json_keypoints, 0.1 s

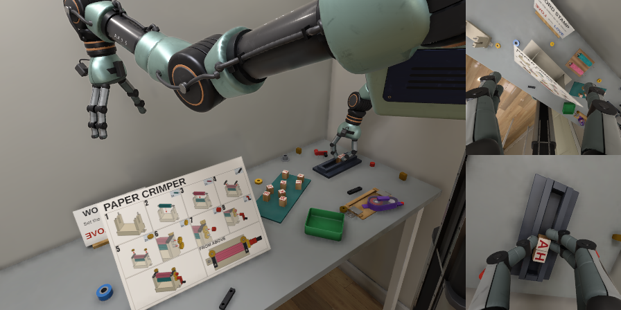R 174 -599 849, 22 15 -96, 95 -27 18, 14, tips 0 -17 146, 12 12 146, -12 16 147. L 639 40 1239, 0 0 -100, 0 -100 0, 126, tips 0 75 145, 12 -74 147, -12 -74 147. Base. Camera 132 526 1472, 37 -79 -48, -92 -38 -9
{"right": {"points": [147.4, -617.2, 964.8, 157.8, -594.4, 846.2, 190.3, -603.5, 852.2], "thumb": [0.0, -17.2, 145.8], "index": [11.5, 12.0, 146.2], "middle": [-11.5, 16.3, 147.2]}, "left": {"points": [638.8, 39.3, 1358.9, 638.5, -33.5, 1238.7, 638.5, 112.6, 1239.0], "thumb": [0.0, 75.1, 145.4], "index": [11.5, -74.1, 146.5], "middle": [-11.5, -74.1, 146.5]}, "base": [0.0, 0.0, 0.000]}

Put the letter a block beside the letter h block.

{"right": {"points": [148.0, -616.8, 964.4, 157.6, -593.8, 845.6, 191.6, -603.3, 852.0], "thumb": [0.0, -18.7, 145.8], "index": [11.5, 13.2, 146.1], "middle": [-11.5, 17.8, 147.2]}, "left": {"points": [638.7, 39.3, 1358.9, 638.6, -33.5, 1238.8, 638.5, 112.6, 1239.0]}, "base": [0.0, 0.1, 0.000]}
